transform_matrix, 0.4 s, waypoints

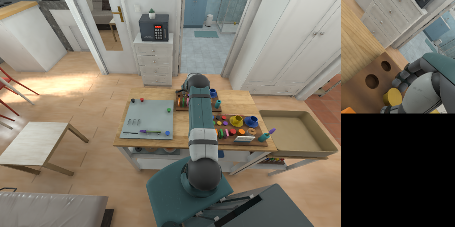R 715 -299 841, 1 -8 -100, 94 -35 3, 39, tips 15 18 124, 21 72 125, 4 72 126. Base. Head -24 53. Camera 8 143 1644, 55 -24 -80, -40 -91 0
matrix: 0.349 0.937 0.007 0.715 0.934 -0.347 -0.078 -0.299 -0.070 0.034 -0.997 0.841; gripper: 0.039; thumb: 0.015 0.018 0.124; index: 0.021 0.072 0.125; middle: 0.004 0.072 0.126
base: 0.000 0.000 0.000
head: -0.416 0.920

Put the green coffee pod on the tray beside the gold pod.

matrix: 0.348 0.938 0.008 0.697 0.935 -0.346 -0.076 -0.266 -0.068 0.034 -0.997 0.897; gripper: 0.035; thumb: 0.015 0.021 0.124; index: 0.021 0.072 0.126
head: -0.419 0.921
